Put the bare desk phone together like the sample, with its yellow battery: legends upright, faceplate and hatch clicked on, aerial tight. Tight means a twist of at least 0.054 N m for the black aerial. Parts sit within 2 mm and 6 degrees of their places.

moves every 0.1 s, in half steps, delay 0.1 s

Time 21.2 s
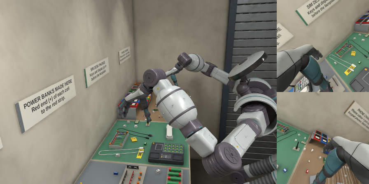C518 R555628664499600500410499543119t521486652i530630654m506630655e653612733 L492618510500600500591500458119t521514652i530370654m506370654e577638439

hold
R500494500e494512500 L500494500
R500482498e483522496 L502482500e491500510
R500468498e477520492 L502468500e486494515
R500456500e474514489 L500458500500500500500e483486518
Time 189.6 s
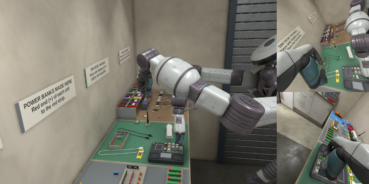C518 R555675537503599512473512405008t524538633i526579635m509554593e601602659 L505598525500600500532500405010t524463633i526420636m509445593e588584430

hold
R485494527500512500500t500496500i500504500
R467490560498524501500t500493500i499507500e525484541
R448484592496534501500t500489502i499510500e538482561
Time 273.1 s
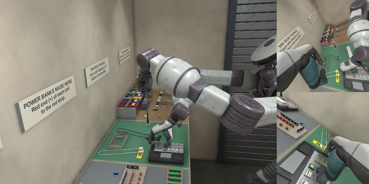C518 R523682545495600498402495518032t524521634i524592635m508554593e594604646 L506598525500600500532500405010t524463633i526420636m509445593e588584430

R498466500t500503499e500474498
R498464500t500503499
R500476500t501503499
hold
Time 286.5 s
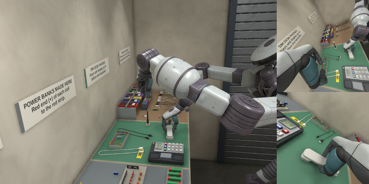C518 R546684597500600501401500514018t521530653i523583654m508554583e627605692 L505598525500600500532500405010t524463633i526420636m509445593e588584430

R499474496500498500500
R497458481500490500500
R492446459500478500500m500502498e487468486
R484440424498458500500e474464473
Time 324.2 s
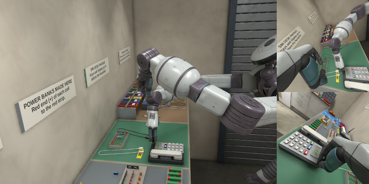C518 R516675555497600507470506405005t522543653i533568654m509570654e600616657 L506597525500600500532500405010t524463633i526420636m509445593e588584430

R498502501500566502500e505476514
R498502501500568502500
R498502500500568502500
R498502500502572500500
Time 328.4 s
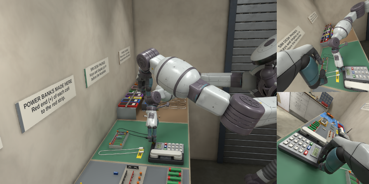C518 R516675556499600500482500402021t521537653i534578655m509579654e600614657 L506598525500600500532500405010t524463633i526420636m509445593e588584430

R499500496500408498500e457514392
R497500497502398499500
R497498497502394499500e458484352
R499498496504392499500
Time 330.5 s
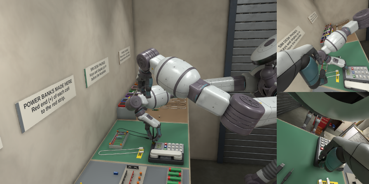C518 R515675555500600500589500454006t521545653i534570655m509572654e587616612 L505598525500600500532500405010t524463633i526420636m509445593e588584430

R500500500500562500500
R502500500500590502500e520514627
R503500503498600501500
R503502503498600501500e541508636
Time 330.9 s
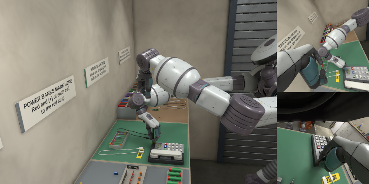C518 R515675556500600502557502418005t521546653i534570655m509572654e591617635 L505598525500600500532500405010t524463633i526420636m509445593e588584430

R502502500498598501500
R502500499496590501500e542472605
R502500500495580503500
R502502500497574503500e526448560
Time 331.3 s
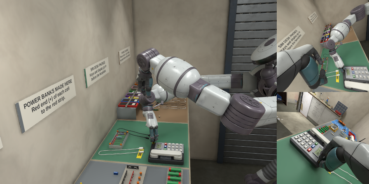C518 R516675556501600502497502400005t520546653i534570654m509572654e597614652 L506598525500600500532500405010t524463633i526420636m509445593e588584430

R500500500498568501500
R500500500498560501500
R500500500500556502500e509438513
R500500500500556502500
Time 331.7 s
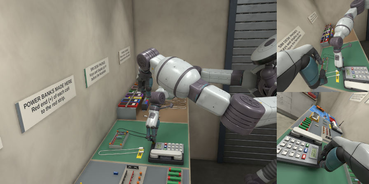C518 R516675555500600501448501414005t520546653i534570655m509572654e602603661 L506598525500600500532500405010t524463633i526420636m509445593e588584430

R500502498500556500500e502478500
R500502498500556500500e501524504
R499502498500556502500t503508498e498554501
R499502498500564502500e492550490
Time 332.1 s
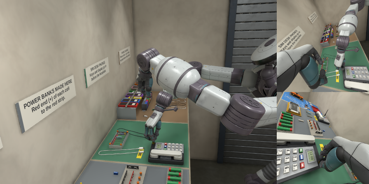C518 R517675555500600501418501443005t520546653i534570654m509572654e602598662 L506598525500600500532500405010t524463633i526420636m509445593e588584430

R499502498502574500500
R499502498502582500500
R499502498502592500500e468500437
R499502498502598500500
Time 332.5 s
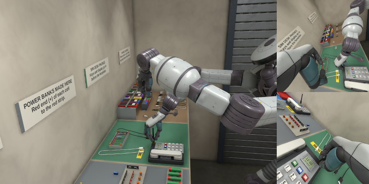C518 R517675555500600499400500502005t521545653i534570654m509572654e598605653 L506598525500600500532500405010t524463633i526420636m509445593e588584430

R497500497504600499500e461504402
R498500500504592499500
R498500500504556499500
R500500500504520499500
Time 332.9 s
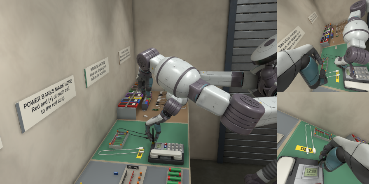C518 R516675554500600499420500560005t521545653i534570654m509571654e592606640 L506597525500600500532500405010t524463633i526420636m509445593e588584430

hold
hold
Rt502507498i499497499m500498499
Rt500502500i500499500m500499500
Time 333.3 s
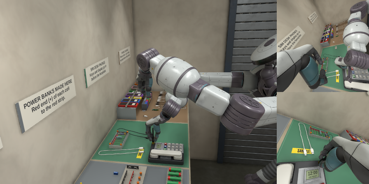C518 R516675554499600500426499567005t521545653i534570654m509571654e591607636 L506598525500600500532500405010t524463633i526420636m509445593e588584430

Rt500499500i500501500m500501500
hold
Rt500499500i500501500m500501500
Rt500499500i500501500m500502500
Rt500497500i500504500m500504500
Rt500493499i500508499m500506500
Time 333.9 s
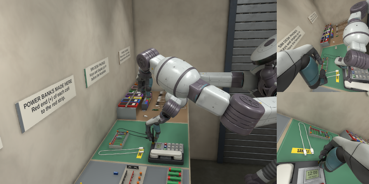C518 R516675554500600501426499567009t521543654i534572655m509573654e591607636 L505598525500600500532500405010t524463633i526420636m509445593e588584430

Rt500495499i499508499
Rt501497500i499504500m500502501
R500500500500490500500
R500500502498448500500e516486551
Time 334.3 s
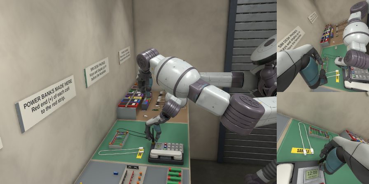C518 R516675554500600501425499566021t521538653i534580654m509578654e591607637 L505598525500600500532500405010t524463633i526420636m509445593e588584430

R499500504498408500500i500499500
R502498507498396500500e538490596
R503498505498398500500
R500498502496406499500e534492570
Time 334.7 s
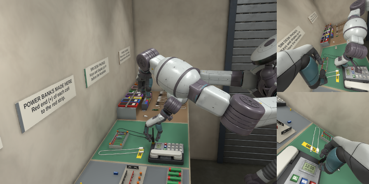C518 R516676555500600502402500518020t521538653i533579654m509578655e596604650 L506598525500600500532500405010t524463633i526420636m509445593e588584430

R500502500496416499500e526486552
R498498501496424499500e519476533
R498496501496432499500e512466517
R497494503496438499500e505472505
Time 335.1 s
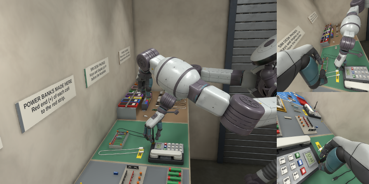C518 R516676555500600502414501449020t521538653i533578654m509578655e602599661 L505598525500600500532500405010t524463633i526420636m509445593e588584430

R498498501496442499500
R498502501496444499500
R498500501499442498500
R498500501499440498500e488550481
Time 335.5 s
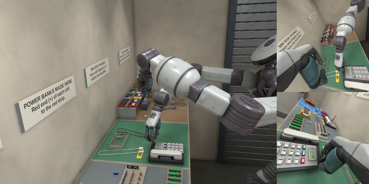C518 R516675555499600501440500420020t521538653i533578654m509578655e602602662 L506598525500600500532500405010t524463633i526420636m509445593e588584430

R499500498499438498500
R499498498500434500500
R499500498500426498500e474540440
R498500500500418498500
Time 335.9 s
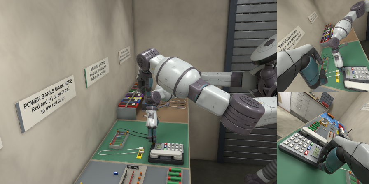C518 R516675556499600501483501401020t521538653i533578654m509578655e599613656 L506598525500600500532500405010t524463633i526420636m509445593e588584430

R499500498500408498500e460516395
R497500495500398498500
R497498495502394499500e457490349
R501500494505392497500
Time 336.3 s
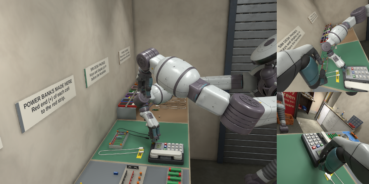C518 R515675556499600499549500413020t521538653i533578654m509578655e591617636 L505597525500600500532500405010t524463633i526420636m509445593e588583430

R501496496504416499500
R501498496504460499500
R501498502504490499500
hold
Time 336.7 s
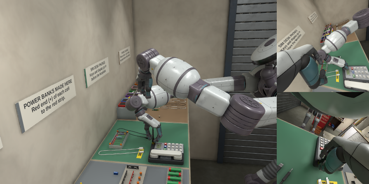C518 R515675555500600499589500454020t521538653i533578654m509578655e587615612 L505598525500600500532500405010t524463633i526420636m509445593e588584430

hold
Rt500504500i500497500m500496500
Rt500505500i500496500m500494500
Rt500505500
